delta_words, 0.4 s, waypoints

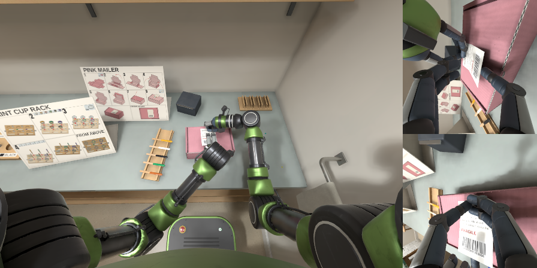R 38 709 480, -49 81 31, 86 50 5, 0, tips 0 -5 145, 12 4 146, -12 4 145. L 41 686 383, -5 53 85, 3 85 -52, 38, tips 0 28 146, 12 -26 146, -12 -27 147. Base. Head 0 58. Camera 800, 0 85 53, 100 0 0

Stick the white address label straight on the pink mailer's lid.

R down 2 tipaway 0t500502499i500498499m500502501 L down 1 near 4 tipaway 0 open 1t500499500i500500500m500500500 B500500500
